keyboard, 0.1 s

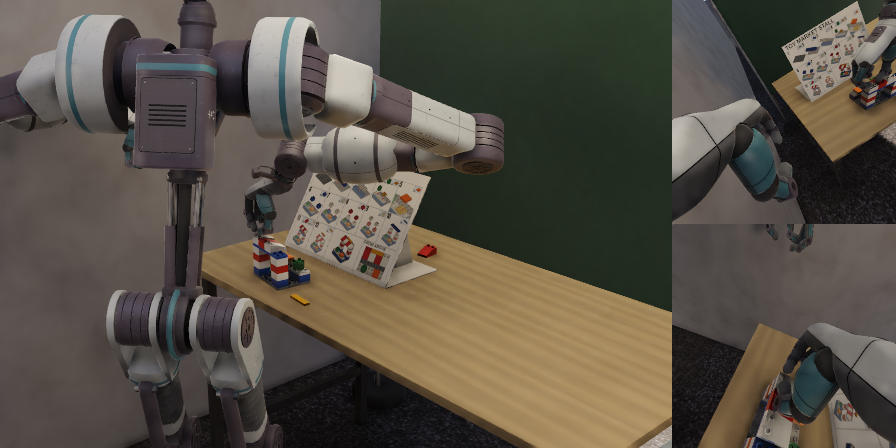R -199 707 2032, -8 99 -8, -53 2 85, 6, tips 24 38 133, 27 75 135, 9 55 93. L -509 585 2220, 4 99 -12, -83 -3 -55, 23, tips 24 -28 133, 25 -88 135, 8 -55 93. Base. Camera 826, 0 32 95, 100 0 0

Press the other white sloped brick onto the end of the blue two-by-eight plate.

R> d1 w1 x4 thumb 0 2 0 index 0 -2 0
